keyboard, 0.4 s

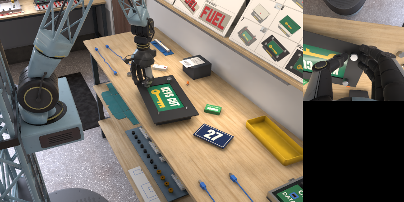R -49 792 1299, 0 100 0, -48 0 88, 31, tips 0 -28 175, 30 25 178, 0 26 178, -30 25 178. Camera 869, -1 57 82, 100 2 0

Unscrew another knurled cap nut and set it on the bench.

> a2 f1 w1 e43 x1
